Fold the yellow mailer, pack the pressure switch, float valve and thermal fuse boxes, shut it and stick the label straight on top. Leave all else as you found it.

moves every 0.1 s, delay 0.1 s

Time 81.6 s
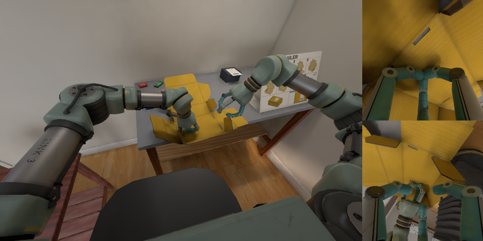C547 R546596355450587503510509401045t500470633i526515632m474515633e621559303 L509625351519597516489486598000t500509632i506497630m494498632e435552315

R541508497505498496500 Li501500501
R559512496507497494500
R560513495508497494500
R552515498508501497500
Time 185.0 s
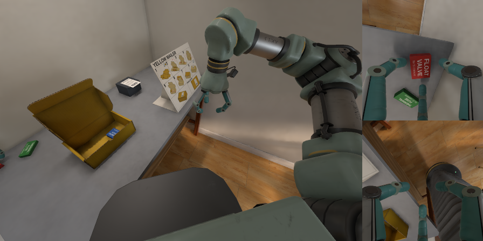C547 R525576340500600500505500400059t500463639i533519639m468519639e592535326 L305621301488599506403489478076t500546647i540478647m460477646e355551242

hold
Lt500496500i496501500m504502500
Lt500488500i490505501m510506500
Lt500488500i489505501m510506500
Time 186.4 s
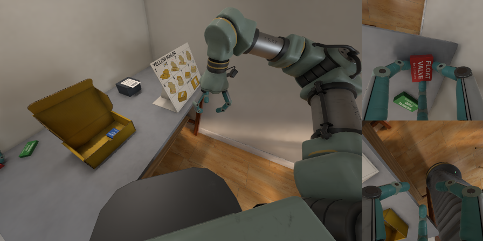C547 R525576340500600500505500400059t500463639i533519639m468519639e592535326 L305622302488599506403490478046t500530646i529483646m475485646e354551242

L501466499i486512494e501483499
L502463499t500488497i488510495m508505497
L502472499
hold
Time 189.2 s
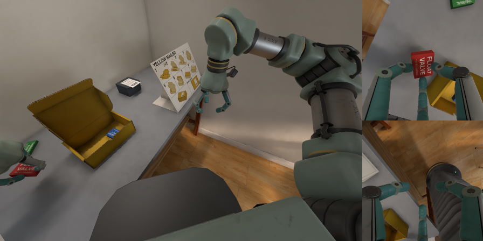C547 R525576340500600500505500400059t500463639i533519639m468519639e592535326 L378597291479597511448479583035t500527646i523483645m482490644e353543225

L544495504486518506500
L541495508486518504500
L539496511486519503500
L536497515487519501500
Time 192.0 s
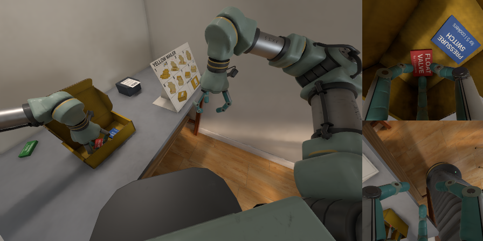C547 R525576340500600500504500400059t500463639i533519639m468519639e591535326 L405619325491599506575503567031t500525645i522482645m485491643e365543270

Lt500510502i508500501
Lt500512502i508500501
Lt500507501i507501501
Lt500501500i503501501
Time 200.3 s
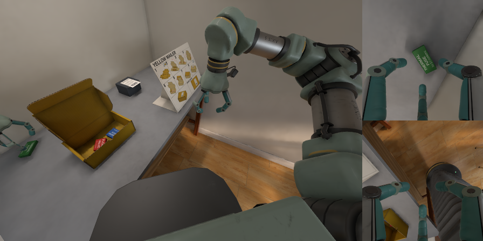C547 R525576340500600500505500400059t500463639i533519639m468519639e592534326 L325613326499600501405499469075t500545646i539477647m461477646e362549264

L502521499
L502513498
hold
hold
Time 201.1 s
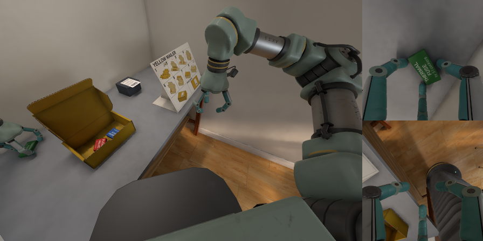C547 R525576340500600500504500400059t500463639i533519639m468519639e592534326 L325622326499600501405499470059t500536647i533481647m468481647e363554265

Lt500490500i490506500m510506500
Lt500496499i495503499m505503499
Lt500492497i491506496m509506496
Lt500487494i486510493m513510493
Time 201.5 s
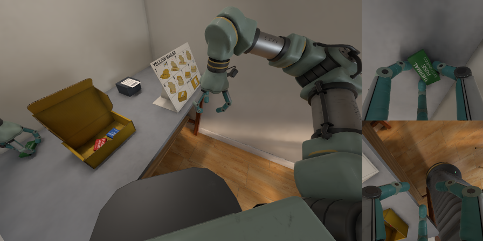C547 R525576340500600500504500400059t500463639i533519639m468519639e592534326 L325622326499600501405499470046t500532647i526484646m475484646e363554265

L502496499i489509495m511509495
L501486499t500484494i492510496m508510496
L501474499t500484495i497510498m503510498
L501464499t500485496i499510499m501511499
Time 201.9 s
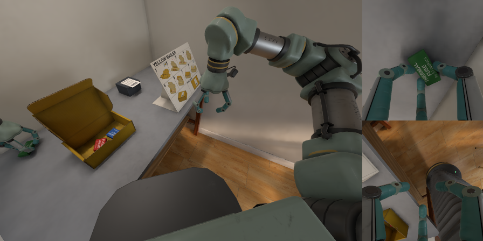C547 R525576339500600500505500400059t500463639i533519639m468519639e592534326 L325619326499600501405499470036t500532646i518485643m483485643e363552265

L502464498i500511499m500511499
L502474498
Lt500484495i500511498m500511498
L502495499
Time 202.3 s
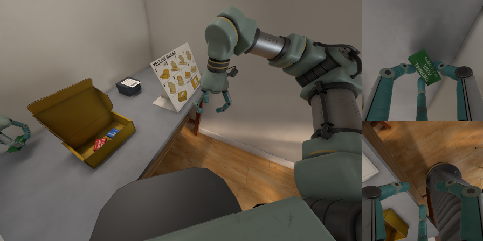C547 R525576340500600500505500400059t500463639i533519639m468519639e592534326 L325610326499600502405499470036t500533647i518486644m482487644e362547264

Lt500483494i501511498m499511498
hold
L504498498i502511498m498512498
L515495491499504500500
L527492482498509500500
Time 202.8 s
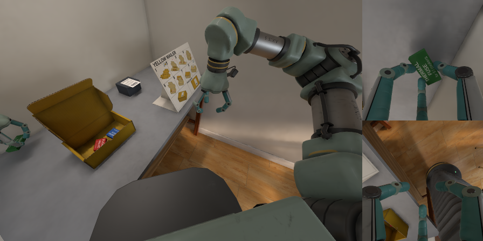C547 R525576340500600500504500400059t500463639i533519639m468519639e592534326 L325610326499600501405499470037t500533647i519487644m482487644e362547264

L539489474497514501500
L547488468497516501500
L553487466497517501500
L556487464497517501500
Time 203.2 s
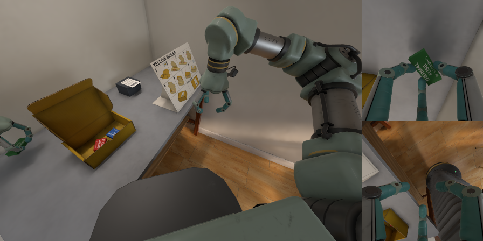C547 R525576339500600500505500400059t500463639i533519639m468519639e592534326 L336607318497600499401497483037t500534647i519487644m481488644e357544251

L557486464497515501500
L558487464498513502500
L559487465499512502500
L560488467500510503500
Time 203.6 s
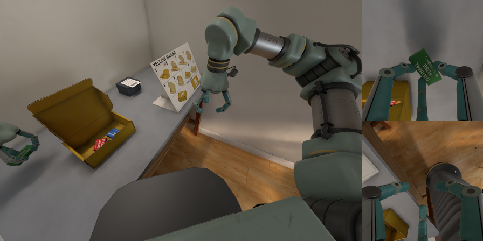C547 R525576340500600500504500400059t500463639i533519639m468519639e592535326 L355603306495600497400495502037t500534647i519487644m481488644e354544237

L561487470500507504500
L563487476502504505500e501493502
L565488483503501506500e503488516
L567489493504499507500t500481493m498510498
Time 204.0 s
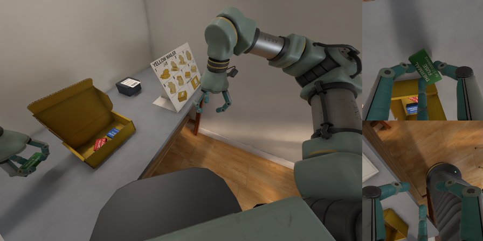C547 R525576340500600500505500400059t500463639i533519639m468519639e592535326 L378599295488599500401488512037t500534647i519487644m481488644e353542233

L567490504505497508500
L563492518505497508500
L557494531505497508500
L548496544504500507500
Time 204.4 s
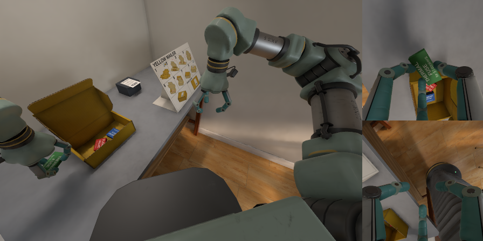C547 R525576340500600500505500400059t500463639i533519639m468519639e592535326 L397596295479598505403479509037t500534647i519487644m481487644e357538247

L539498553503504505500
L528500559501510503500
L519501561499515501500
L512503558498519500500e525496534
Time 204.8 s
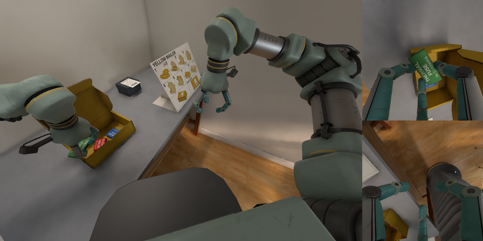C547 R525576340500600500505500400059t500463639i533519639m468519639e591535326 L411596312472596509405471511037t500534647i519487644m481487644e368533271

L508504554497521498500
L505504549497522497500
L503508542497521497500
L501520527498515498500
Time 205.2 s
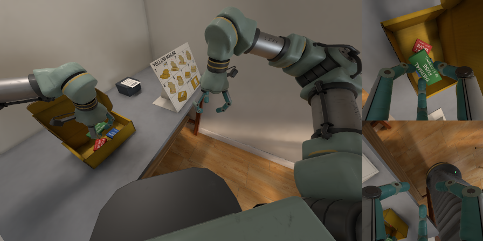C547 R525576340500600500505500400059t500463639i533519639m468519639e591534326 L415597332476596511410474534037t500534647i519487644m481487644e376532281

L500532513
L499537503
L500534499
L500528499
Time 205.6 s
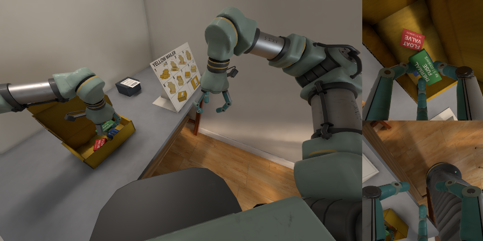C547 R525576339500600500505500400059t500463639i533519639m468519639e592535326 L416608340479597512415476546037t500534647i519487644m481487644e378540285

L500520498t500488496i499504499m500504499
L500511499t500497499i500502500m500502500
Lt500501500i501500500m499500500
Lt500503500i503500500m497499500
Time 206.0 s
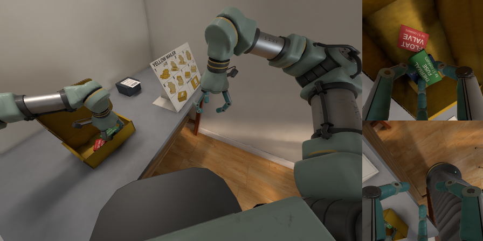C547 R525576339500600500505500400059t500463639i533519639m468519639e592535326 L416615340479597512415476546038t500534647i519486644m481487644e377544286

Lt500503500i504499500m496499500
Lt500504500i508497501m492497501
Lt500505500i511495502m489495502
Lt500502500i510496502
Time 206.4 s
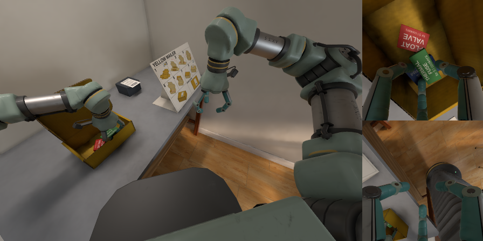C547 R525576339500600500504500400059t500463639i533519639m468519639e592535326 L416615340479597512414476546046t500538647i523485644m477485644e377544286

Lt500499499m493497501
Lt500498500
L500494499i502499500m497499501
L500479499
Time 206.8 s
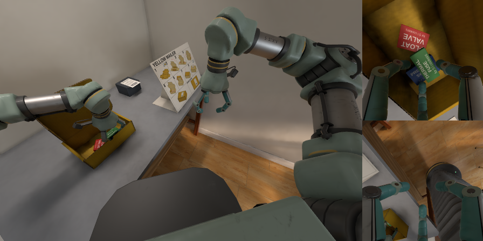C547 R525576339500600500504500400059t500463639i533519639m468519639e592535326 L416615340479597512414476546060t500539647i532481646m468481646e377544286

L500462499
L500451499
L500454499
L500469499
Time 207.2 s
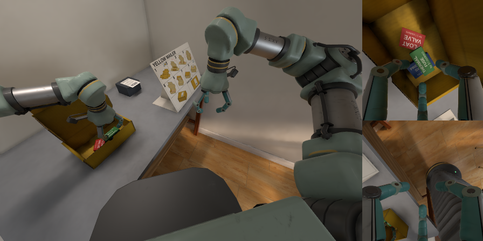C547 R525576339500600500504500400059t500463639i533519639m468519639e592535326 L416605340479597512414476546062t500539647i533481646m466480647e377538284

hold
hold
hold
hold
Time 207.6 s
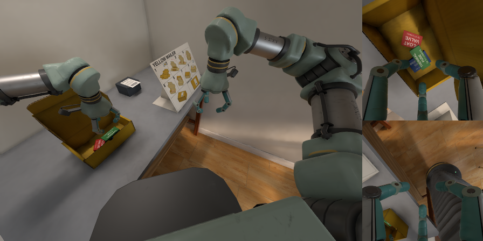C547 R525576340500600500504500400059t500463639i533519639m468519639e591535326 L416598340479597512415476546062t500539647i533481646m466480647e378533284

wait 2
L500499498
L499499498
hold
L499499499
hold
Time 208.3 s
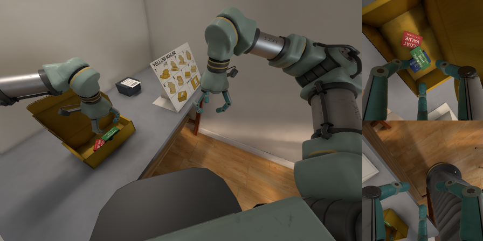C547 R525576339500600500505500400059t500463639i533519639m468519639e592535326 L416598339479597512414476546062t500539647i533481646m466480647e377533283

hold
L520488492498510498500t500494500i496502500m505503500
L540477485495519495500
L556468479493527494500t500494500i496502500
L559467478492528493500t500494500i496503501m505503500
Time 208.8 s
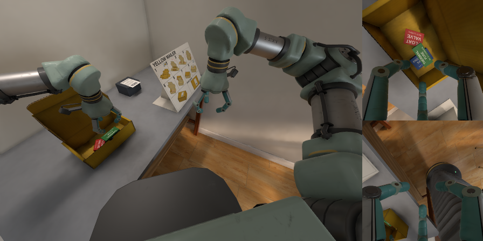C547 R525576339500600500504500400059t500463639i533519639m468519639e592535326 L421595338482598512419479554055t500535647i531482646m469482647e379532284

L558467478492528493500t500494500i496503500m505503500
L558467479492528493500t500494500i496503500m505503500
L557467478492528493500t500494500i495503500m505503500
L555469479492527494500t500494500i495502500m505503500
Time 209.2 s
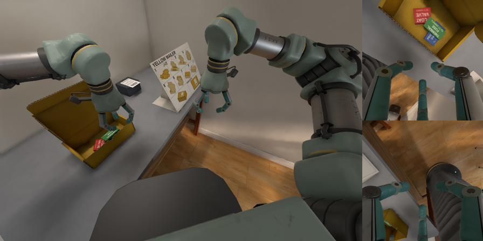C547 R525576340500600500504500400059t500463639i533519639m468519639e591535326 L444583329494600506444492582041t500527647i526485647m475486647e388523290

L538478485495519495500t500494500i496502500m505503500
L520489492t500494500i495503500m505503500
Lt500494500i496503500m505503500
Lt500494500i496503500m505503500
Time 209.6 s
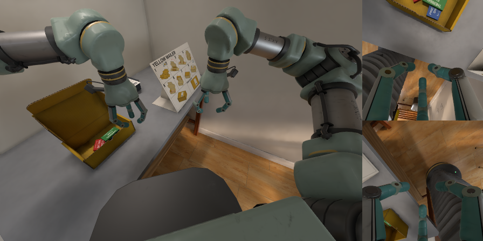C547 R525576340500600500504500400059t500463639i533519639m468519639e591535326 L456576324500600501462499592030t500520647i522487647m480488647e393520293

Lt500494500i495503500m505503500
Lt500494500i495503500m505503500
Lt500494500i495503500m505503500
Lt500494500i495503500m505503500 B500500503
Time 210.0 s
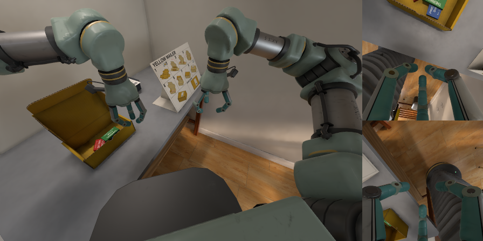C547 R525576339500600500505500400059t500463639i533519639m468519639e591535326 L456576324500600500462500592017t500513647i517491647m486492647e394521293

Lt500494500i495503500m505503500 B502499511
Lt500494500i495503500m505503500 B504497524
Li495503499m505503499 B506495538
Lt500498499i495503499m506503499 B507494550
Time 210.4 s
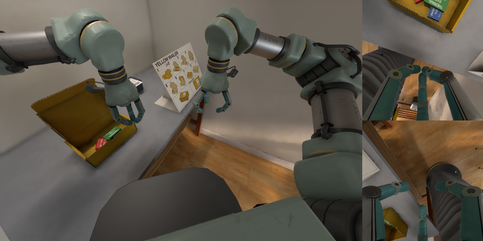C547 R525576340500600500504500400059t500463639i533519639m468519639e590535328 L456576325500600501462500592003t500506648i510494647m491495648e393521292

Li495503500 B508494561
Li495503500 B510493570
L499498498500500500500t500497499i498501499 B511492577
Lt500494497i495503496m507505496 B512491582
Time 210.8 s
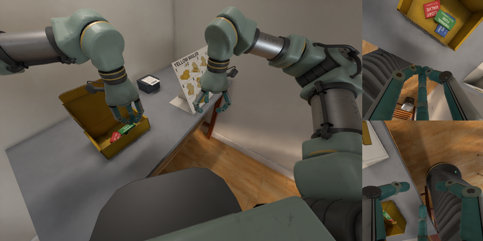C547 R525576340500600500505500400059t500463639i533519639m468519639e589535329 L456576324500600501462500592000t500507648i508496648m493496648e392521291

Lm507504496 B512491584
B512491585
Li495503497 B512492582
L499499498 B511492578
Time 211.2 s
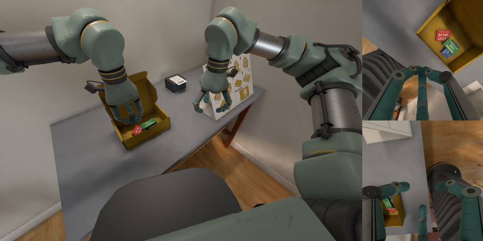C547 R525576339500600500504500400059t500463639i533519639m468519639e591535326 L456576324500600500462500592000t500506647i508496647m494495648e393521293

B510493570
B509493562
Lt500496497i495502497 B508495551
Lm506504496 B506496539
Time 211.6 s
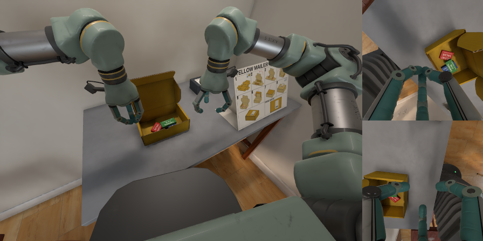C547 R525576339500600500505500400059t500463639i533519639m468519639e591534326 L456576324500600500462500592000t500506647i508496647m494495648e394521293

B503497526
Lm505503497
Lt500496498
hold
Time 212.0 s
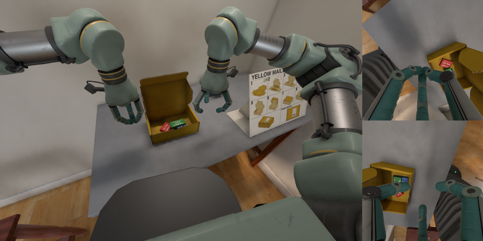C547 R525576339500600500505500400059t500463639i533519639m468519639e592534325 L456576324500600500462500592000t500506647i508496646m494496647e394521292

hold
hold
R491482512503505496500t500498502i503502504m497501504 L490511516502502493500
R482466524505511493500t500490507i510506508m490506508 L481523531504503487500
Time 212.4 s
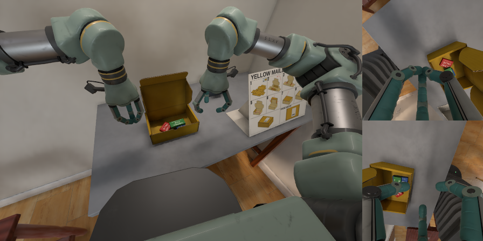C547 R525576340500600500504500400059t500463639i533519639m468519639e591535326 L456576324500600500462500592000t500506647i507496646m494496647e393521293

R474452535506515491500t500482507i517510507m483509507 L471533545506504482500m505502497
R470451537505515493500t500474505i521512504m479512504 L469535547506504483500
R469452537504513496500t500479501i516509501m483510501 L471535548506504484500t500497498
R468455536502512500500 L476534548506504487500i496502498
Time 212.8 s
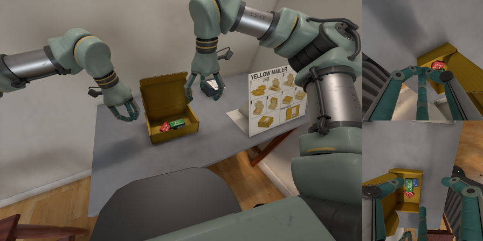C547 R517561352509599505488506401103t500441647i551530647m449529647e575518327 L449587340520598505466502594000t500506647i507496646m494495647e384537290

R464460536500512504500 L479534550506503488500
R460466536499513507500t500499500 L482534551506502490500
R455474536499514508500 L484534551505500490500
R454482536499515508500 L485532550505499491500
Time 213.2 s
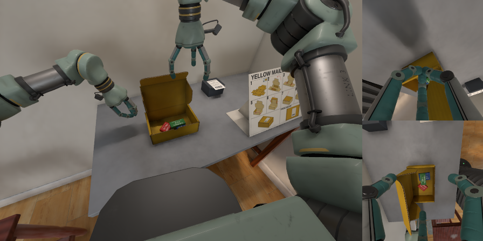C547 R504548365505600503473504404118t500433647i557533647m442534647e555510327 L441599358534594510470501595000t500506646i507496646m494495647e384549293

R459490532501514507500 L488527543504498492500
R466496526502513505500 L491522535503498493500
R473499521503512504500 L494517528503497494500
R475501519503513503500 L495515525503498495500
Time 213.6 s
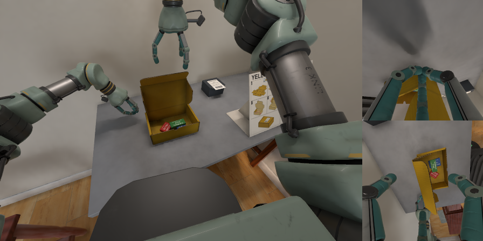C547 R491544375499600502459501409118t500433647i557533647m442534647e539510326 L438609371542590513469501595000t500506646i507496646m494495647e390555296

R473508518504515503500 L496510517502498497500
R472516515505517502500e432523486
R480515508505513501500
R491508502
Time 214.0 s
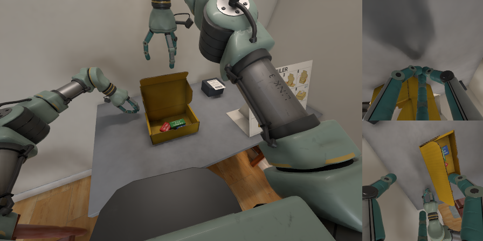C547 R481547383496600506444503417118t500433647i557533647m442534647e518514323 L436613378546587516467500594000t500506646i507496646m494495647e394559299

hold
R504500497501501501500
Re496504500 Lt500497498
hold
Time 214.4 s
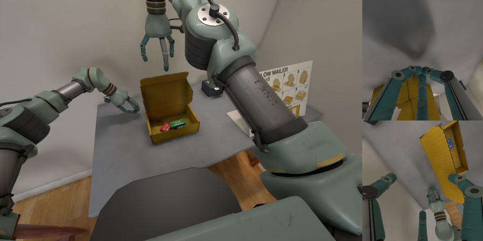C547 R478549384496600509438505421118t500433647i557533647m442534647e513516321 L436613379546587516466500594000t500506646i507496646m494495647e394559299

R502500495500500500500
Lm504502497
hold
hold
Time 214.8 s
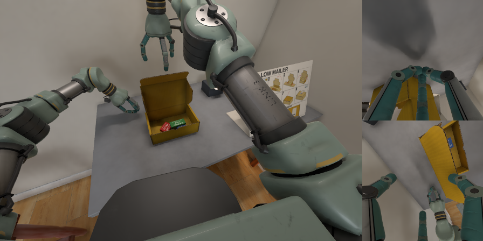C547 R478549384496600509438505422118t500433647i557533647m442534647e512516321 L436613379546587516467500594000t500506646i507496646m494495647e395559299

hold
hold
L502498498
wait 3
R503507496500502500500e521502510 L509501502
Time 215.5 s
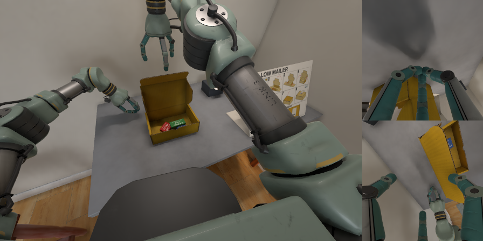C547 R478549384496600509438505421118t500433647i557533647m442534647e512516321 L436613378546587516467500594000t500506646i507496646m493495646e394559299

R502512493501503500500e538500517 L516503505500501500500
R502517492501505501500 L522505508
R505516486 L526505509
R507514477 L531505508
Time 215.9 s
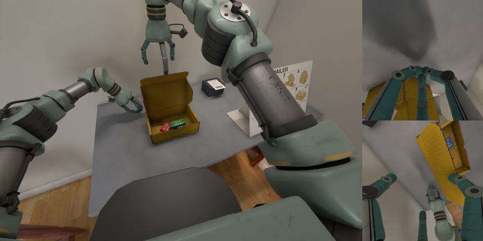C547 R478553382497599510435505425118t500433647i557533647m442534647e526516326 L442614381546587515467500595000t500506646i507496646m493495646e399560302

R510513468 L535506508
R513516462i501501499 L542506507
R514521460 L547506508
R514526462499500500500 L551505507
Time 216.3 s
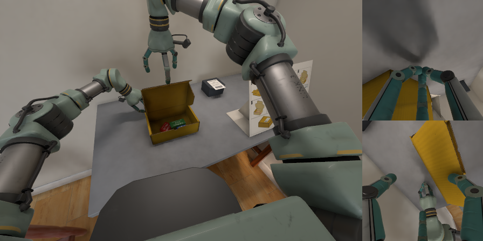C547 R482559371496599511434506425117t500433647i557532647m442534647e543519331 L456617384546587515467500595000t500506646i507496646m493495646e409561307

R512530465498500500500i502502500 L550504505
R510534471496501499500 L547503501
R507537476495500498500i503502500 L542501497
R505538483494500498500 L536500494
